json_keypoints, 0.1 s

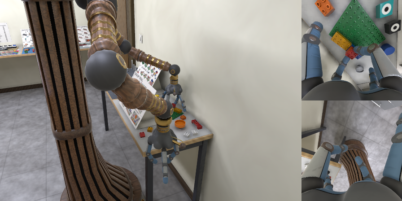R 256 -480 118, 0 0 -100, -95 33 0, 41, tips 0 -31 179, 146 0 157, 0 30 179, -145 0 159. L 635 124 52, 1 1 -100, -94 -35 -1, 24, tips 0 22 178, 116 0 177, -2 -22 177, -115 0 177. Base. Camera -112 -1227 864, 34 82 -45, 92 -38 0
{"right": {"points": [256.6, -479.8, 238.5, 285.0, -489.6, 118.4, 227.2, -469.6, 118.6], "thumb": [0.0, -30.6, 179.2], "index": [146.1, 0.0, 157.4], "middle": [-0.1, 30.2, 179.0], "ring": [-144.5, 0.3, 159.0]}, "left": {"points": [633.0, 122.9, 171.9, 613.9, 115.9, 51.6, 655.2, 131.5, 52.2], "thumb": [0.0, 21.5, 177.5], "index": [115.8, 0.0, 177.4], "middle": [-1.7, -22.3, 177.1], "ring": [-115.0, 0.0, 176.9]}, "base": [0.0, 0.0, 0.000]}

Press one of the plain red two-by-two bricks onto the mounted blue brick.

{"right": {"points": [256.5, -479.8, 238.4, 285.1, -489.7, 118.3, 226.9, -469.6, 118.6], "thumb": [0.0, -31.4, 179.2], "index": [146.3, 0.0, 157.1], "middle": [0.4, 30.5, 178.9], "ring": [-146.1, 0.3, 157.6]}, "left": {"points": [632.9, 123.1, 168.6, 620.9, 118.8, 48.5, 647.9, 129.0, 48.9], "thumb": [0.0, -8.4, 157.5], "index": [115.7, 0.0, 177.5], "middle": [-0.5, 19.1, 146.5], "ring": [-116.0, 0.0, 176.9]}}
